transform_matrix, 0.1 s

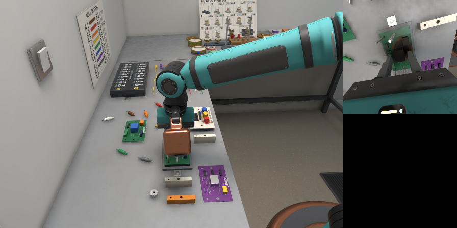R 638 9 854, 0 0 -100, -93 -36 0, 41. Base. Camera 422 576 1372, 31 -77 -56, -94 -35 -4
matrix: 0.358 -0.934 0.002 0.638 -0.934 -0.358 -0.003 0.009 0.004 -0.001 -1.000 0.854; gripper: 0.041
base: 0.000 0.000 0.000

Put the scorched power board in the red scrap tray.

matrix: 0.373 -0.928 0.002 0.638 -0.928 -0.373 -0.003 0.010 0.004 -0.001 -1.000 0.843
